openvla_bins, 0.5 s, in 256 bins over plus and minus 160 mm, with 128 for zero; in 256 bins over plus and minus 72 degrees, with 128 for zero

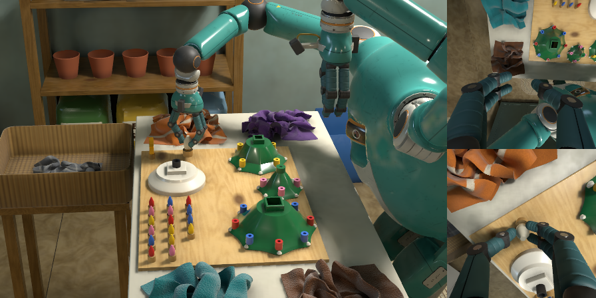R -100 -27 1964, -2 88 47, 92 19 -33, 15, tips 0 -17 145, 12 15 147, -12 16 147. L 199 -85 1330, -1 88 47, -9 -47 88, 31, tips 0 25 145, 12 -24 147, -12 -23 146. Base. Camera 1714, 1 -88 -47

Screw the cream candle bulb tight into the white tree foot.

127 92 99 128 108 117 0 128 130 127 128 126 128 128 126 127 128 128 128 128 128 128 64 128 128 128 128 128 128 128 128 128 128 128 128
